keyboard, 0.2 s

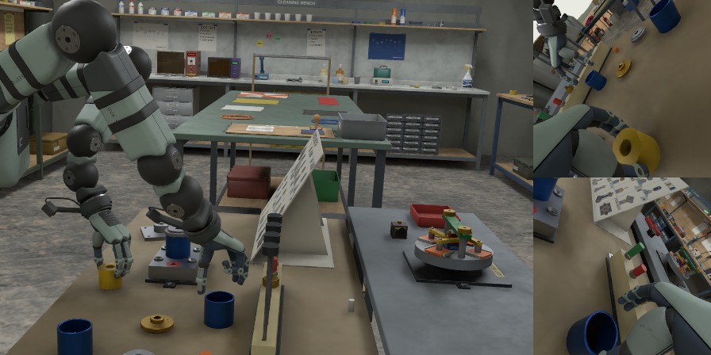R -64 426 1070, 0 100 1, 74 0 67, 70, tips 12 -2 105, 20 80 105, 5 80 105, -8 34 55. L -296 464 1214, 0 100 1, -84 0 55, 40, tips 13 -12 104, 20 -65 105, 6 -65 105, -9 -35 49. Base. Camera 502, 1 21 98, 100 -4 0

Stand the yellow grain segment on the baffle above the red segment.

R> x1 L> d6 r24 w4 x15 ring 0 -1 -2
